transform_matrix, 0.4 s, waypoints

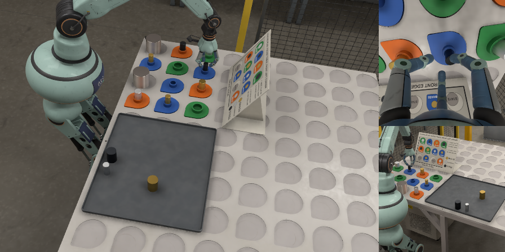R 519 226 78, -1 1 -100, 61 79 0, 38, tips 0 -27 146, 23 13 147, -24 14 146. Base. Camera 595 -1305 1292, -5 67 -74, 98 16 7
matrix: -0.791 0.612 -0.008 0.519 0.611 0.791 0.009 0.226 0.011 0.002 -1.000 0.078; gripper: 0.038; thumb: 0.000 -0.027 0.146; index: 0.023 0.013 0.147; middle: -0.024 0.014 0.146
base: 0.000 0.000 0.000

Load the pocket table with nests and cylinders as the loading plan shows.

matrix: -0.791 0.612 -0.010 0.495 0.612 0.791 0.008 0.070 0.013 0.000 -1.000 0.106; gripper: 0.052; thumb: 0.000 -0.034 0.146; index: 0.030 0.017 0.147; middle: -0.030 0.017 0.146
